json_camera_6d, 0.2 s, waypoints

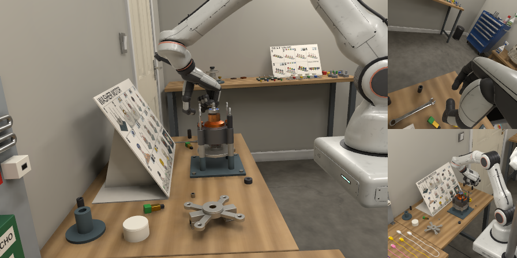R 18 -55 1122, -4 92 39, 80 -20 56, 13, tips 24 42 155, 25 91 156, 9 62 105, -14 57 94, -31 55 85. Base. Camera 1165, -6 -96 -27
{"arm": {"position": [0.018, -0.055, 1.122], "rotation": [-0.592, -0.336, 0.732, 0.805, -0.198, 0.560], "gripper": 0.013, "thumb": [0.024, 0.042, 0.155], "index": [0.025, 0.091, 0.156], "middle": [0.009, 0.062, 0.105], "ring": [-0.014, 0.057, 0.094], "little": [-0.031, 0.055, 0.085]}, "base": [0.000, 0.000, 0.000]}

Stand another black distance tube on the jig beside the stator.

{"arm": {"position": [0.003, -0.036, 1.170], "rotation": [-0.600, -0.349, 0.720, 0.799, -0.209, 0.564], "gripper": 0.013, "thumb": [0.024, 0.042, 0.155], "index": [0.025, 0.091, 0.156], "middle": [0.008, 0.062, 0.105], "ring": [-0.014, 0.056, 0.093], "little": [-0.030, 0.055, 0.085]}, "base": [0.000, 0.000, 0.000]}
